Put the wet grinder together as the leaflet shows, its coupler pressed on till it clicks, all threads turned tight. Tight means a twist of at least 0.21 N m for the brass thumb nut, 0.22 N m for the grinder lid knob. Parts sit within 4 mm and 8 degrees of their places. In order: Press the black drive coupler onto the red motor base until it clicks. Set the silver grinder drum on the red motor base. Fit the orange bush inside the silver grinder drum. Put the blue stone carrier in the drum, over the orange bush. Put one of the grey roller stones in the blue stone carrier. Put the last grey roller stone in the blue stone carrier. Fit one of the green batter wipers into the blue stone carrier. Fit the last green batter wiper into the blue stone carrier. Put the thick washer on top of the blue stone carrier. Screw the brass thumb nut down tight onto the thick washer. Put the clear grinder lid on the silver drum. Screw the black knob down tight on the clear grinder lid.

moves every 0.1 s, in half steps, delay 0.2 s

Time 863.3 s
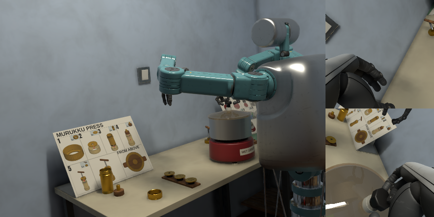C508 R578566670501600500400501502028t516517606i516576608m506543572e665510705 L502552654500600499528499404035t515478625i524428625m506429626e507521560

R496500499500408503500e481576515
R496500499502398501500e455594512
R498502499500388500500
R498502496500382500500
R498502496500380500500t500503500i500497500
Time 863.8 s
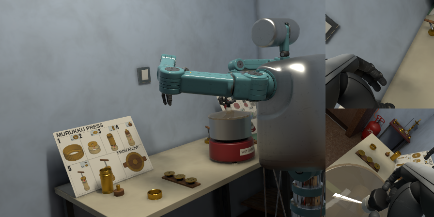C508 R577566670500600500434500425026t516518606i516576608m506543574e659527708 L502552654500600499528499404035t515478625i524428625m506429626e507520560

R498502496502380501500t501505500i501495500e397508466
R500502494502390501500
R500500497503428500500i501495500
Ri500495500
Rt499496500i500495500
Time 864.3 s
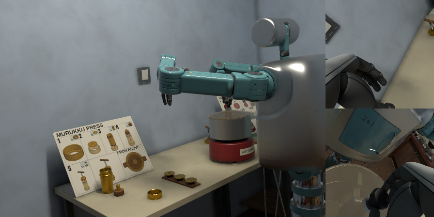C508 R577566668499600498521498402020t517522607i517571608m506543574e637531700 L502552654500600499528499404035t515478625i524428625m506429626e507520560

Rt499498499i500499499
Rt500502499i501497498m500500498
R500502503500524500500t500506498i501494497m500500497
R500502503500566500500t500506499m500500497e560498528
R502500504500600500500t500506499i501492498m500500497
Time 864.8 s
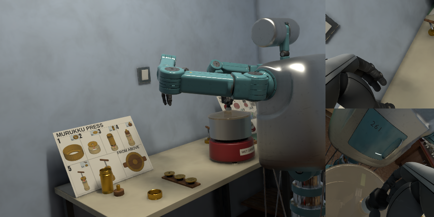C508 R577566668500600500517500402018t517523606i517569607m506543573e637531701 L502552654500600499528499404035t515478625i524428625m506429626e507520560

R502500504500612500500t501506499m500500497
R502500504500614500500m500500497e597480526
R502502504500614500500m500500497
R503502503497610500500m500500497
R504502501499602502500
